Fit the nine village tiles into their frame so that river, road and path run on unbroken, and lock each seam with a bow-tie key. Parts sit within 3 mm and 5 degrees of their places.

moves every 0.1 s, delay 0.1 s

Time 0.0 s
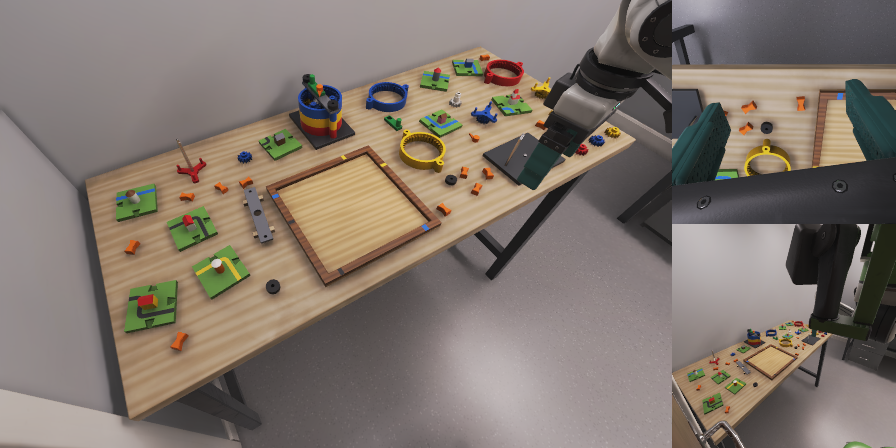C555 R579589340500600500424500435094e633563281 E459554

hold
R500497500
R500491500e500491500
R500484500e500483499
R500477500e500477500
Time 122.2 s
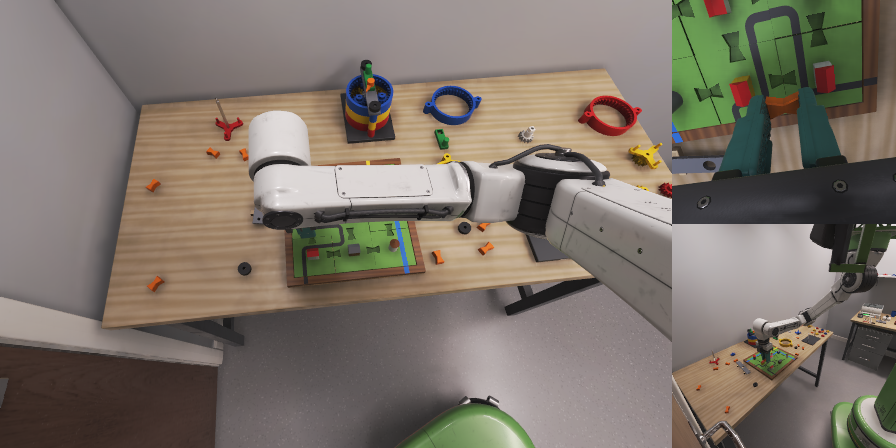C566 R487644314507600501511500401025e567590301 E470565

R502522501
R501525500501500501500
R501520500
R501512500
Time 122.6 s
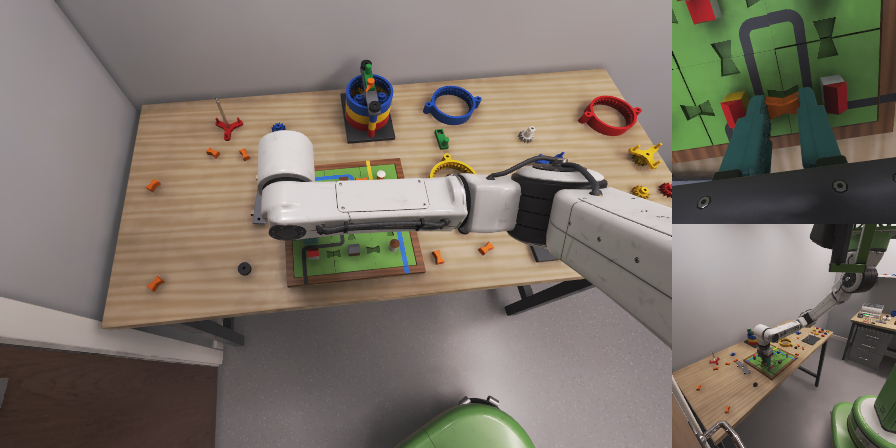C566 R488654315507600501511500401025e568592299 E470565

R500505500
hold
R500500500
hold
R501501500
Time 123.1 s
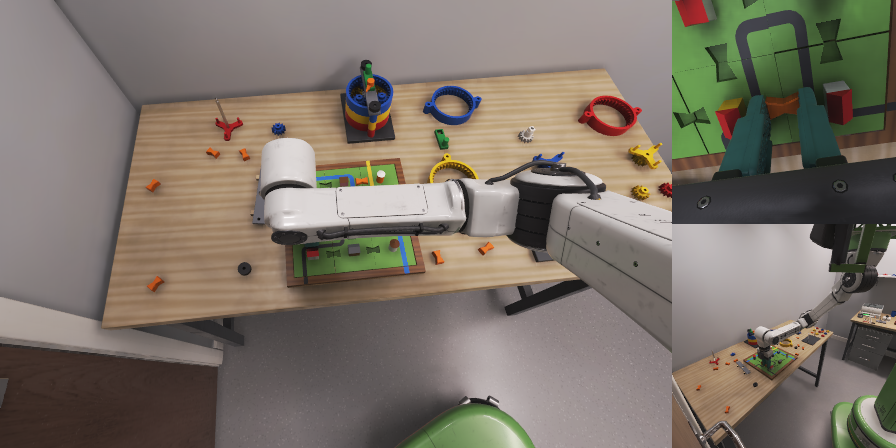C566 R488656315507600501511501401025e568593298 E470565

R500502500
hold
R500501500
R500501500
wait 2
R500501500500500500510
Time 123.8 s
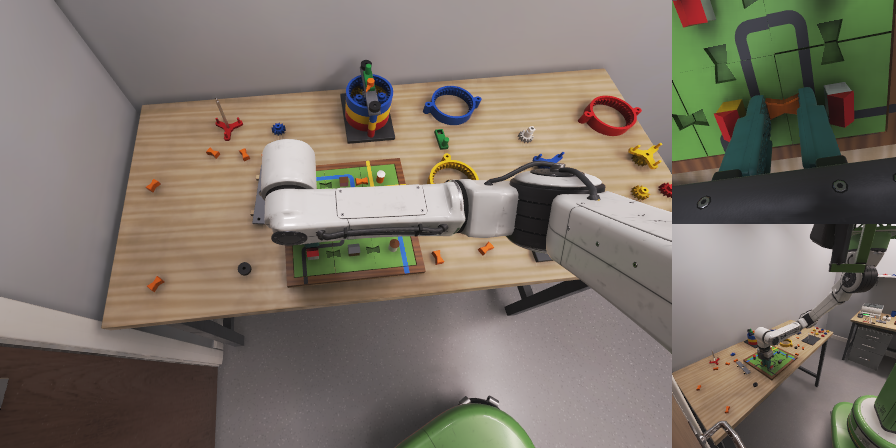C566 R488657315507600501511500401025e568593298 E470565

R500501500500500500505
hold
hold
R501494499
R502484499
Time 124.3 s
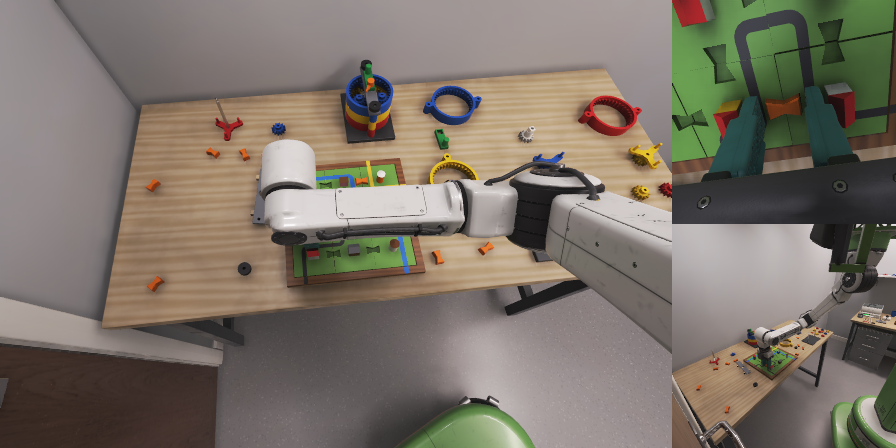C566 R488657315507600501511500401031e568593298 E470565

R509476500500498500494
R521473499500496500500
R536477498500494500500
R550485497500493500500
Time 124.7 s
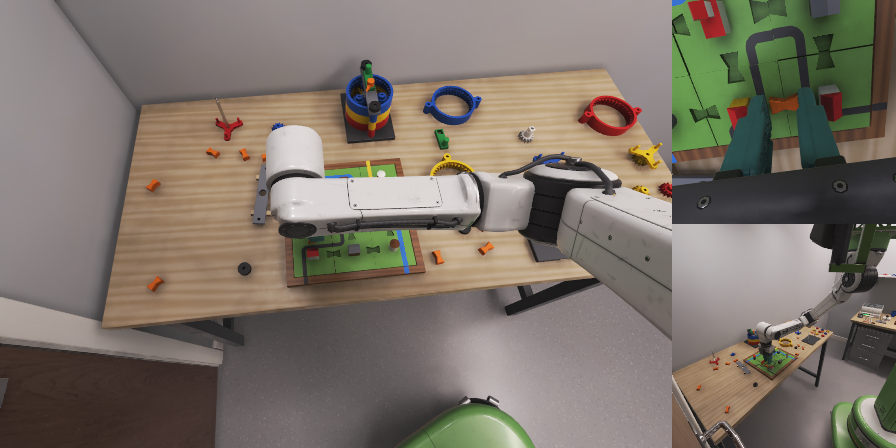C566 R492648315507600502514501401024e573591299 E470565

R560493497500491499500
R562497496499490499500
R563499496499490499500e558479482
R563500496500491500500e556482473
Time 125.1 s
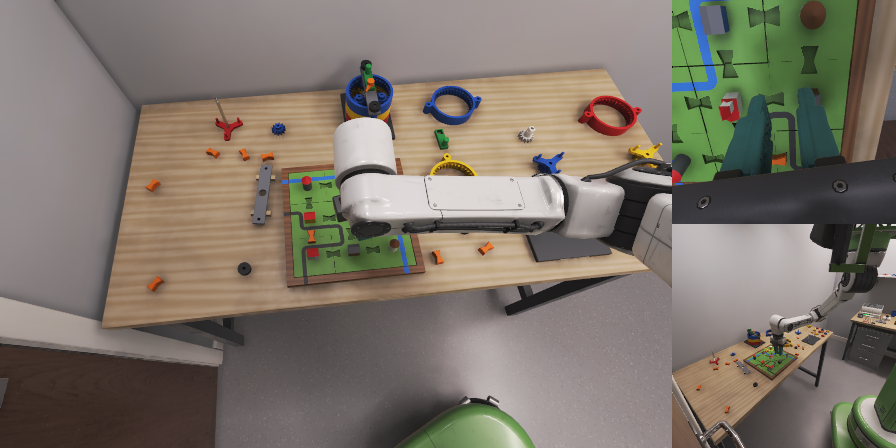C566 R516644313507600503526501404024e596586293 E470565

R563500495500491500500e551492458
R562500495499491500500e542503444
R562500496499490499500e535504440
R562501497500490499500e527505438
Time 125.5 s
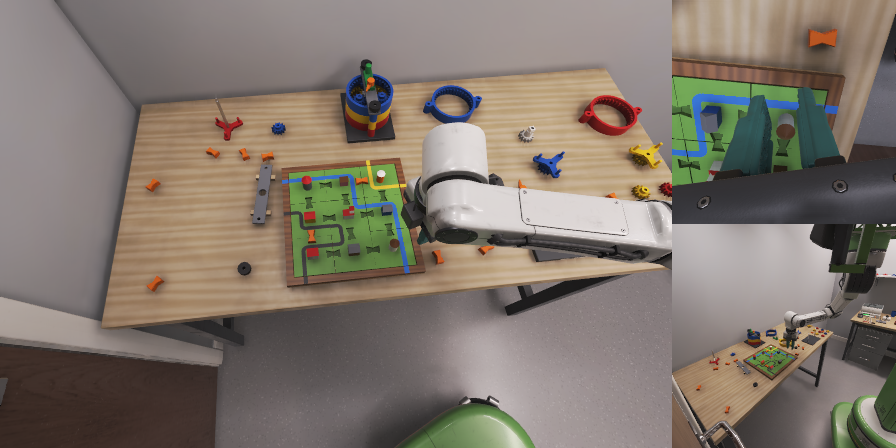C566 R543643312506600503539501408024e618582276 E470565

R560503497500491499500e522501441
R556506496500492500500e515501445
R546509497500493499500e506505454
R529513498500495499500e499507471
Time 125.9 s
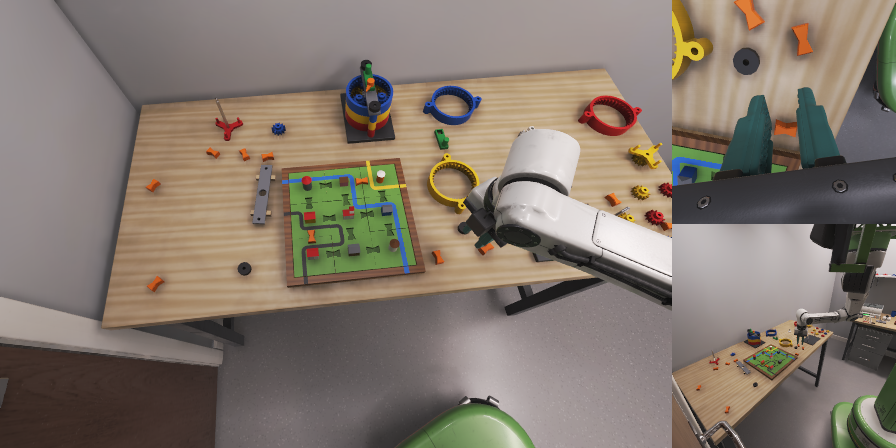C566 R569645310505600504552500414024e628583250 E470565

R514512499e499503487
hold
hold
R500499500500500500500
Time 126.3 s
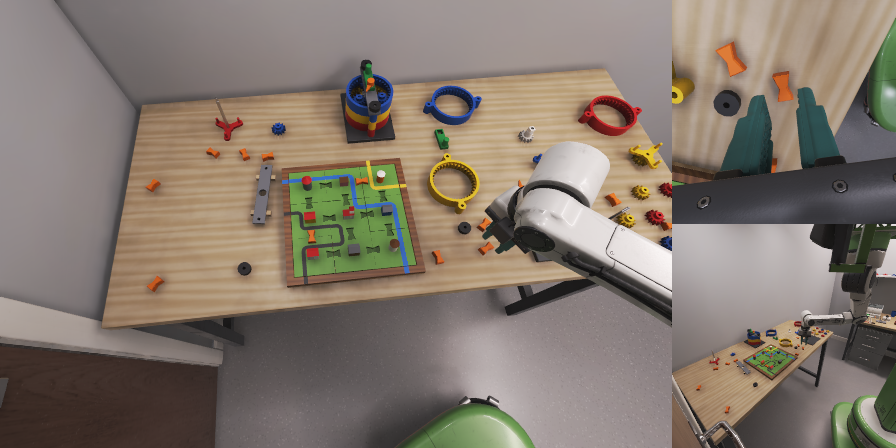C566 R577649310506600504555500417024e628585242 E470565

R500500500
R500504501
R500510501
R500517500
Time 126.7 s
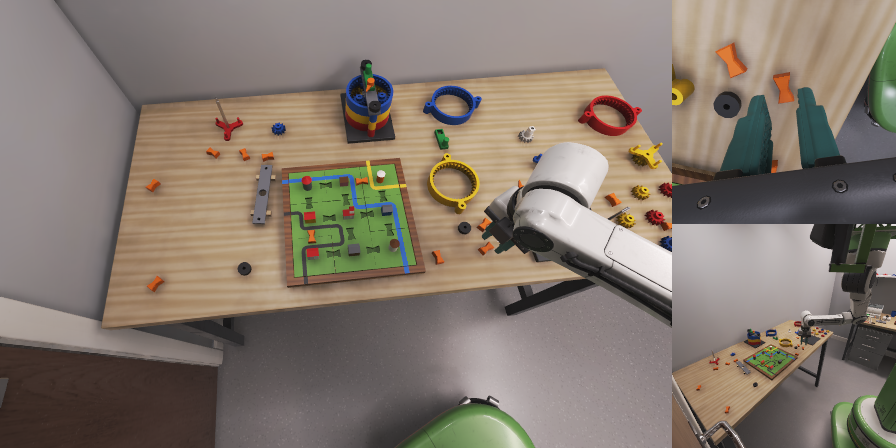C566 R577651310506600504555500417024e628585242 E470565

R499521500
R500519500
R500513500
R500507500
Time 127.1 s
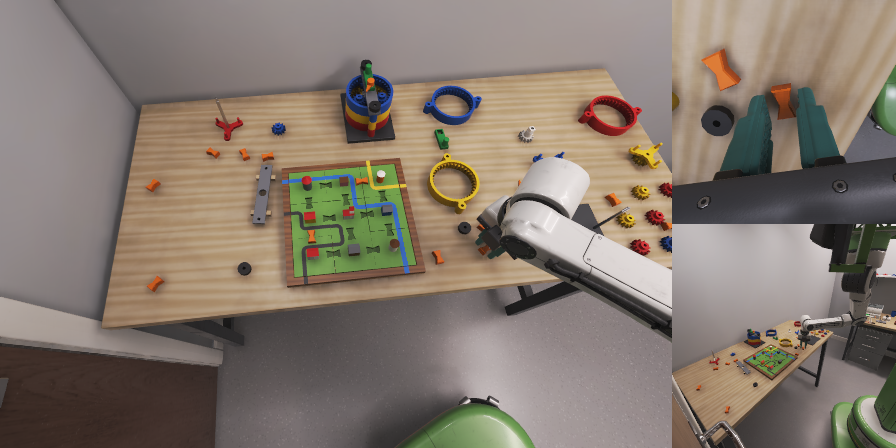C566 R577659310506600504556500417024e626587242 E470565

hold
hold
R500499500500500500485
hold
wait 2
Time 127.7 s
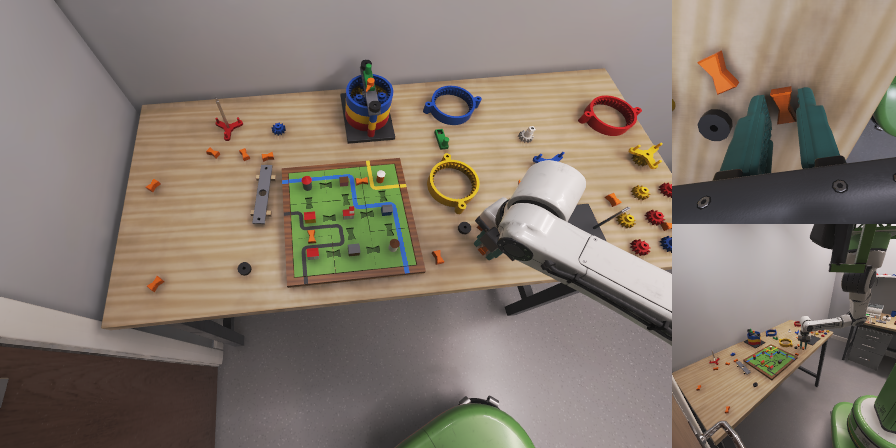C566 R577660310506600504556500417024e626587242 E470565

hold
hold
R500499500
R500491500
